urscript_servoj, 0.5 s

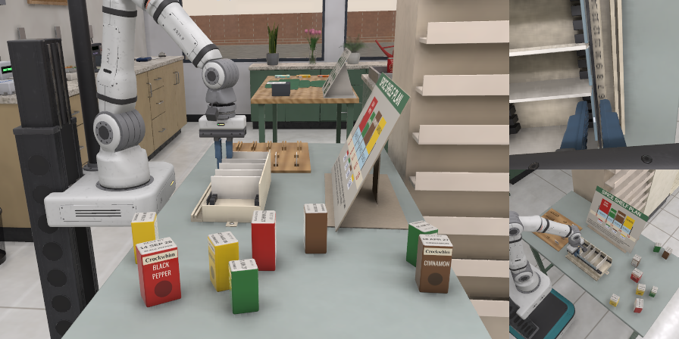R joints 27 4 131 0 45 67, 374 -163 70, 0 0 -100, -100 7 0, 13. Torso joints 399. Base. Camera 509 -1327 418, -5 95 -30, 100 4 -2
servoj([0.4769, 0.0642, 2.2839, -0.0015, 0.7926, 1.1647])
rq_move(225)
set_torso([0.399])
set_base([0.000, 0.000, 0.0000])

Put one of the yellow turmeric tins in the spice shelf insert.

servoj([0.5712, -0.0071, 2.1753, -0.0005, 0.9706, 1.0516])
rq_move(133)
